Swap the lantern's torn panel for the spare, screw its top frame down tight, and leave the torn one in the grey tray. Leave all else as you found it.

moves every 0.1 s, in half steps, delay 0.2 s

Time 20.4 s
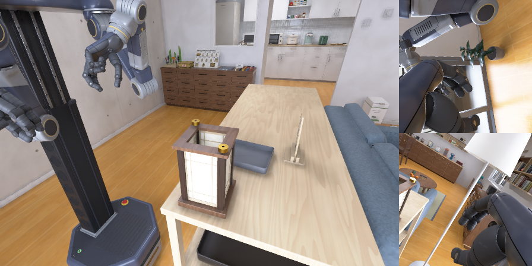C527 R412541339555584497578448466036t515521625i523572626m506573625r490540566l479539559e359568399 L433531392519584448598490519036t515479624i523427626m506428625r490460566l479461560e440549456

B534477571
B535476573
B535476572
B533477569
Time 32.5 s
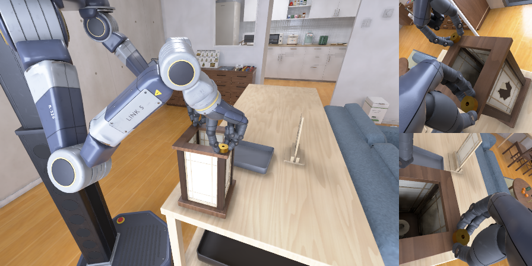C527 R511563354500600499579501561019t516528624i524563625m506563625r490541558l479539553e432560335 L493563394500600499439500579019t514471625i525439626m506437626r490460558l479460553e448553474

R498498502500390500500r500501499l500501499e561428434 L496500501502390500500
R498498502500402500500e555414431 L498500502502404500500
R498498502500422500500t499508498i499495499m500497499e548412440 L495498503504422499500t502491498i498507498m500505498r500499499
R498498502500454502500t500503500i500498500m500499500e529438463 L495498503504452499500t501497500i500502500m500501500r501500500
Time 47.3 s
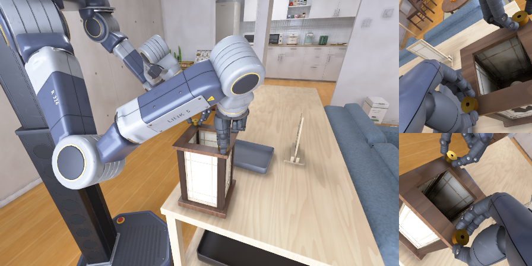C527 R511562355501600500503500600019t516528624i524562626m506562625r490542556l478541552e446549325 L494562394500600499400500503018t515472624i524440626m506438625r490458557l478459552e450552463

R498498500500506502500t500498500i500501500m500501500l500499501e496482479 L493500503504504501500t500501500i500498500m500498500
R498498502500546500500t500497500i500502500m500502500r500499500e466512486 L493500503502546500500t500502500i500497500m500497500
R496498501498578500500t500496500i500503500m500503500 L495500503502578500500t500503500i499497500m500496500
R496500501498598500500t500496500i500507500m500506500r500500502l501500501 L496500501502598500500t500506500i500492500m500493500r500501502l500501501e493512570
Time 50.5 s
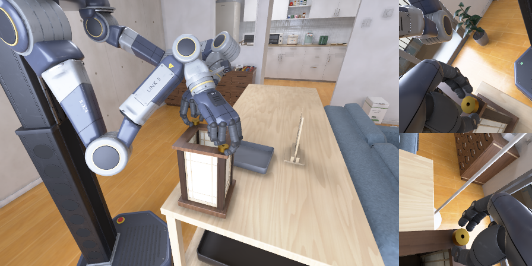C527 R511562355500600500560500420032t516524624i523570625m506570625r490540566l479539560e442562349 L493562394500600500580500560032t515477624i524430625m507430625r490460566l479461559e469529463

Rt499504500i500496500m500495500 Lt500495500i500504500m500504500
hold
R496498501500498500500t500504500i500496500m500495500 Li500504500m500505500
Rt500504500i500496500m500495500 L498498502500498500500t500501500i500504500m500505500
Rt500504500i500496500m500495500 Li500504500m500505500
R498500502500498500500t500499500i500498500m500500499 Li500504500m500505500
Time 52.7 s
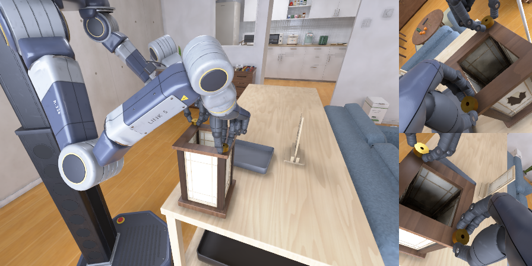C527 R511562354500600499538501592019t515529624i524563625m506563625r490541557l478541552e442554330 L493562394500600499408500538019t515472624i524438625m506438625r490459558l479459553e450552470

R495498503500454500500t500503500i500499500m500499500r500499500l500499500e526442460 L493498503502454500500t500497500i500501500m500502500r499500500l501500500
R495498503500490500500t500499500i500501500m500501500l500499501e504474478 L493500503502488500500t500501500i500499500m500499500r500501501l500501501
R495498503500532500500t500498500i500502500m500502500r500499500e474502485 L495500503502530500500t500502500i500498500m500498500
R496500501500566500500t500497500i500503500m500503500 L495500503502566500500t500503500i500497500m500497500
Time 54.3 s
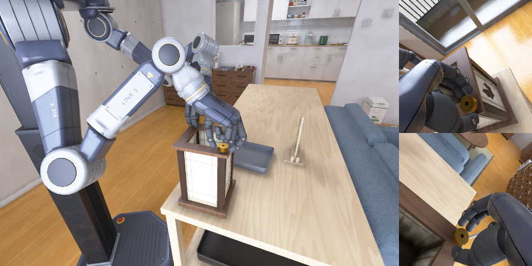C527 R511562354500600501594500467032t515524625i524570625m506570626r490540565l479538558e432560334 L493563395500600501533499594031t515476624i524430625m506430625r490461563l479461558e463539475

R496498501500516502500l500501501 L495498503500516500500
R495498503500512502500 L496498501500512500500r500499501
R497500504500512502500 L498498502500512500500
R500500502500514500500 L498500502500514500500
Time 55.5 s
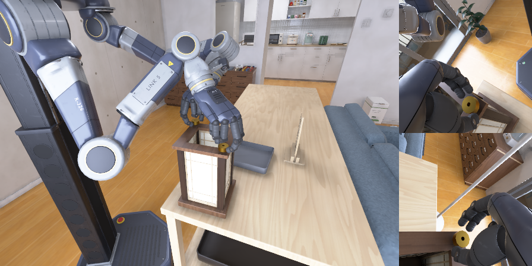C527 R512561355502600501563499422032t515524625i524570625m506570626r490540566l479539560e444560344 L493562394500600500578500562031t515477624i524430625m506430625r491460566l479461560e469529464

Rt500505500i500495500m500499500 Lt500496500i500505500m500504500
R496498499500498500500t500505500i500499500 L496500499500498500500t500501500i500505500m500504500
Rt500504499i499498500m500498499 Li500505500m500504500
Rt500508497i499496498m500495498r500501498l500500498 L498500502500498500500i499500500m500505500
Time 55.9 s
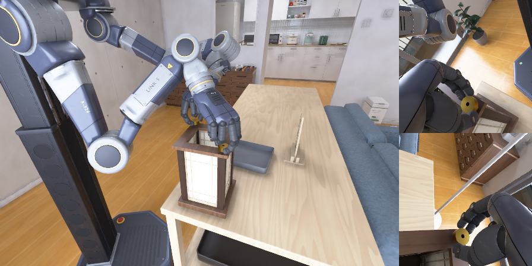C527 R511562355500600500560500420022t515529625i524565626m506565626r490540566l479539560e441563353 L493562395500600500580500560022t515473624i524436625m506434625r491460566l479461560e469528464

R498500502500498500500t500509497i499494498m500494498r500500497 Lt501495499i499502499m500500499
R498500502500494500500t500510497i499493498m500494498r500500497l501500497 L500500502500492500500t501490498i499504499m500501499r499500498l500500499
R498498502500468500500r500500497 L500500502500466500500t501488497i499506498m500503498r500500497l501500497e493518529
R498498502500436500500r500500497l501501498 L498500502500438498500t501492498i499505498m500503499
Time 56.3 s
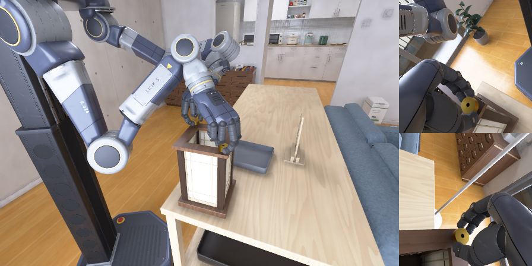C527 R511562355500600500561500421020t516530624i524565625m506564625r490540564l479539558e441563353 L493562394500600500579500561021t515474624i524438626m506437625r491460566l479461560e469529464

R498498502500410500500t500512497r500500497l500500498 L496500501500412498500t501492498i499506498m500504499r500500497l501500497
R498498502500396500500r500500497l500500498 L498498502500396500500t502491498r500500497
R498498502500392500500l500500498 L498498502498390500500l500500498
R498498502500390498500r500501497l500501498 L498500502498390500500t502489497i499507498m500504498r500500497l500500498
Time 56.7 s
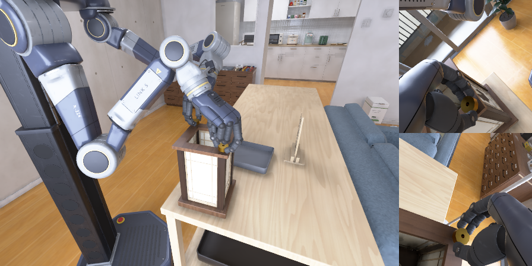C527 R511562355499600500589501454019t516530624i524565625m506563625r490540561l479540555e434565351 L493562394500600501546499589019t514472624i524438625m506437625r490460563l479461557e465536473

R498498502500388498500 L498500502500390500500t502489498m500505498l500500498
R498498502500388500500 L498500502500390500500r500499497l500499498
R498498502500388500500i499493498r499501499l500501498e543466443 L498500502500388500500l500499498
R497498504502388500500 L498500502502388500500
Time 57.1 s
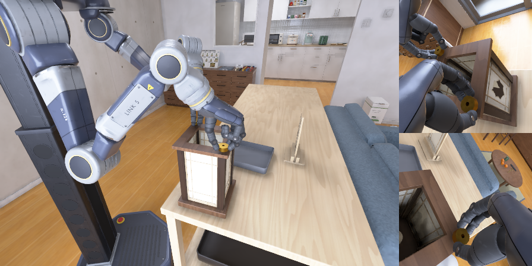C527 R511562354500600499594500533019t516530624i524565625m506563625r490541558l479541553e433564346 L493562394500600500466500594019t514471624i524438625m506436625r491460559l479461554e454548479

R497498504502388500500e551444430 L496500501502388500500t503490497r499499499l500499499e507496440
R497498506500392498500r500501499e548428413 L495500503502392500500
R497498504500404498500e542420414 L495500503502404500500
R495498503502422500500t500509497i499496499m500497499e539420432 L495500503502420500500t502492499i499505499m500504499r500499499l500499499
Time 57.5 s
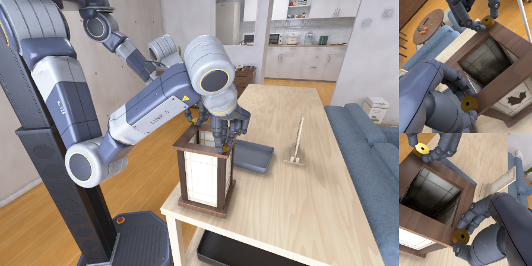C527 R511562354500600500538500593019t515530625i524564625m506563625r490541557l478542551e444555333 L493562394500600500408500538019t514471624i524438625m507436625r490459557l479459552e451551470

R495498503502456500500t500503500i500498500m500499500e524446460 L495500503502452500500t500497500i500502500m500501500r501500500l500500499
R495498503500490500500t500499500i500501500m500501500r500499501e504474476 L495500503502488500500t500501500i500499500m500499500l500501500
R495498503500530500500t500498500i500502500m500502500e473492471 L495500503502530500500t500502500i500498500m500498500r500501501l500501501
R496498501500566500500t500497500i500504500m500504500e445512476 L495500503502566500500t500503500i500497500m500497500
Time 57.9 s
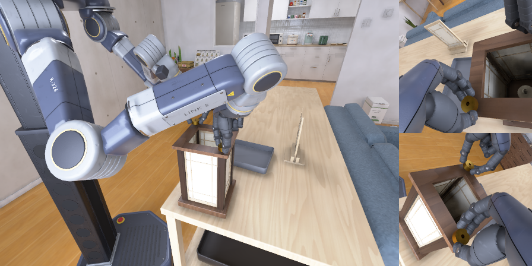C527 R511562354500600500482500598020t515529624i524564625m506563625r490542556l478542551e451540318 L494562394501600499402500482020t514471624i525437626m507436625r490458556l478458551e453548458

R496498501500592500500t500496500i500505500m500505500 L496500501500592500500t500504500i500496500m500496500
R497498504500606498500t500496500i500503500m500504500r500500503l500499504 L496498501500604500500i499495500m500495500r500500502l501501502
R499498504500610498500r500499503l500499503 L498498502500610500500m500497500r500501506l501502503
R499498504500610498500r500501505l501498506e447550535 L500498502498612500500l501501505
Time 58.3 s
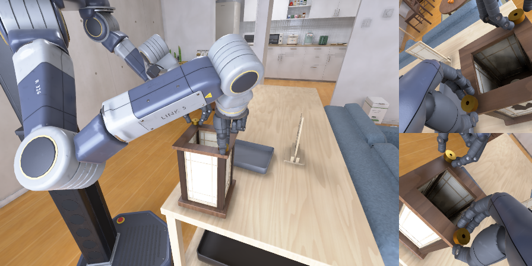C527 R511562354499600499524501597027t515526625i524568625m506567625r490541557l478542551e441543314 L493562394500600500403500524026t514475624i525434626m507433625r490459557l478459552e452551467

R500498502500610500500r500499505l500500503 L502498502498610502500
R500498502500610500500l500500503 L502498502498610502500t501500500r500500502l500501503
R498498502500610500500r500499503l500500502 L500498502498612500500r500500502l500500502
R498498502498612500500r500500502 L498498502498612500500l500500502
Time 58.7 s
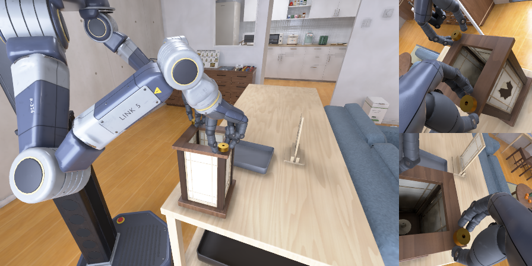C527 R511562355500600500588500548031t515523625i524569625m506570625r490541562l479540557e429554322 L493563394500600501452499588031t514476624i524430626m507430625r490460563l479461557e453549478

R498498502498612500500m501500500e549502531 L498496502500610502500r500500502
R497500504498604500500l500500501 L498496500500604502500
R498500502498570500500 L498496500498572502500
R498498502498534500500 L498498500498534500500
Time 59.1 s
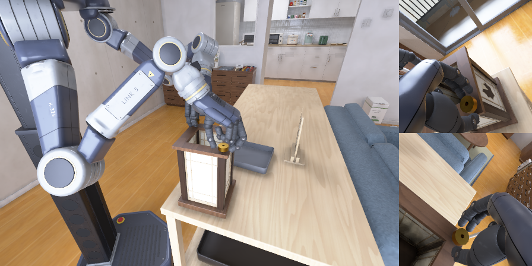C527 R511562355500600501594500467031t515523625i524569625m506570625r490540565l478540558e433558331 L493563395500600501533499595031t515476624i524430626m507430625r490460565l479461559e463538476

R496498501500518502500l501499501 L497498504500516500500
R495498503500514502500 L495498503500514500500
R497500504500512502500 L498498502500514500500
R498500502500512500500 L498498502500514500500
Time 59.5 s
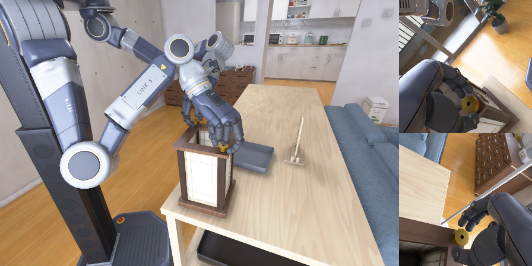C527 R511562354501600500576500436031t515523625i524569625m507570625r490540566l478539559e440557334 L493562394500600500564500577031t515476624i524430626m507430625r490460566l479461559e468532469

R498500502500514500500 L498500502500512500500
R498498502500514500500 L498500502500512498500
R499496504498514500500e514500513 L498498502500514498500
R506490509501512496500e511516553 L497498504500514500500
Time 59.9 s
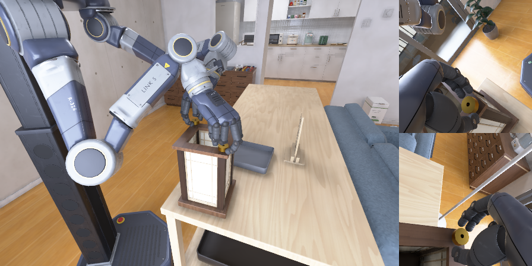C527 R511562355500600500570500428031t515523625i524569625m507570625r490540566l479539560e442557335 L493562394500600500572500570031t515476624i524430626m507430625r490460566l479461559e469530467

R503494507500512498500e496534597 L497500504500514500500
R492506501500512502500e486530589 L498500502500510500500
R488508498497506504500e488514543
Re498504510 L496498501
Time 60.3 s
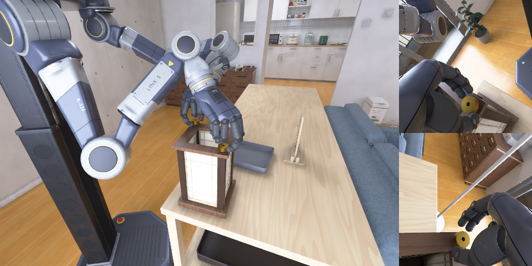C527 R512561355502600501562500422031t515523625i524569625m507570625r490540566l479539560e443561347 L493562394500600500579500562031t515476624i524430626m507430625r490460566l479461559e470528465

hold
hold
hold
Rt500505500i500496500m500496500 Lt500496500i500506499m500504500
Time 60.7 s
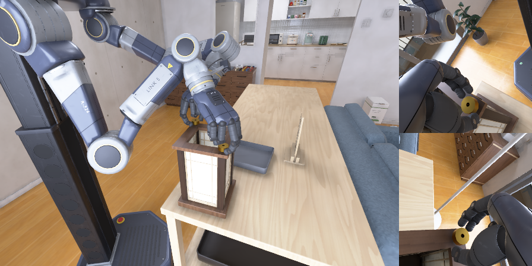C527 R511562355500600500560500420031t515523625i524569625m507570625r490540566l479539560e442563352 L493562394500600500580500561031t515476624i524430626m507430625r490460566l479461559e470528464

R498498502t500506500i500495500m500495500 Lt500495500i500507499m500505500
R498498502500498500500t500506500i500495500m500495500 Li500506500m500505500
Rt500506500i500495500m500495500 Lt500501500i500504500m500505500
Rt500500499i500495500m500495500 L498498502500498500500t500501500i500504500m500505500
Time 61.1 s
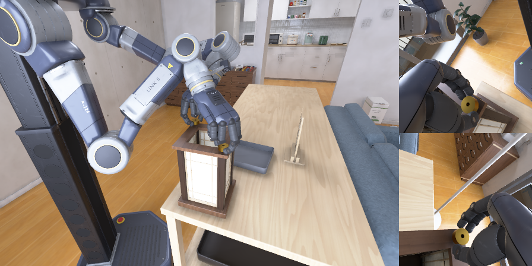C527 R511562355500600500560500420023t515527625i524566625m507566625r490540566l479539560e442562352 L493562394500600500580500561024t515473624i524436625m507434625r490460566l479461559e470528464

Rt500504498i499498499m499498499l500500499 Li500505500m500505500
R498500502500498500500t501509497i499497498m499497498r500501498l500501498 Lt500499500i500501500m500501500
R498500502500492500500t501514496i499496498m499496497r500500497l501500497 L499500504498494500500t500494499i499502499m499502499r500499499
R498498502500466500500t501513497i499495499m500496498r500500497l501500497 L499500504500466500500t501490498i499503499m499504498r500500497l500499498e492516531
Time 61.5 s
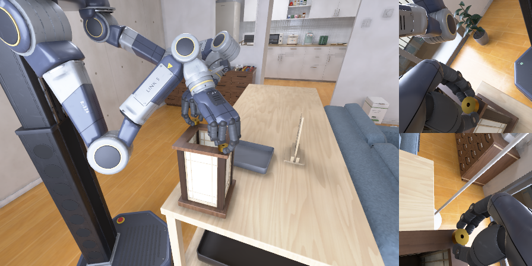C527 R511562354500600500561500421021t515528624i524564626m506564626r490540566l479539559e442562352 L493562394500600500579500561021t515475625i524439626m507437626r490460566l479461559e470528464

R498498502500436500500r500500497l501500497 L498500502500436500500t501488497i499506498m499507497l501500497
R498498502500412500500r500500497 L498500502500412498500m500507497r500500497l501499497
R498498502500398500500t500511497i499494498r500500497l500500498 L498500502500396498500t501489497i499507498m500508497r500500497l501499498
R498498502500390498500 L497498504500390500500r500500497l500500498
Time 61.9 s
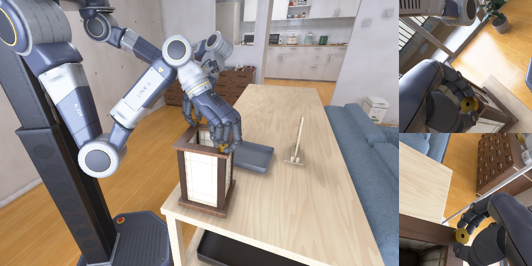C527 R511562355499600500584501446019t515530624i523564626m506563625r490540562l479539556e437564351 L493562394500600500555500584019t515472624i524439625m506437626r490460563l479461557e468532470

R498498502500388498500r500500497l500500498 L497498504500388500500r500500497l500500498
R498498502500390500500 L497500504500388500500r500500497l500500498
R498498502500390500500 L497500504500390500500
R498498502500388500500r499501499l500501499e543466441 L497500504500390500500r499499498l500499498
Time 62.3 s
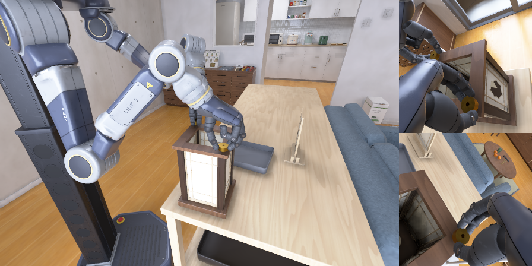C527 R511562354500600500597500524019t515530624i523564625m506564625r491540559l479539553e431565348 L493562394500600501476499597018t515472624i524439625m506437626r491460560l479460554e457545480

R498498502500388500500 L496500501502390500500
R497496504502388500500e554444429 L496500501502388500500
R497496506502390500500r500501499l500501499e551426412 L495500503502390498500r500499499l500499498
R495498503500404500500e544416415 L495498503502402498500
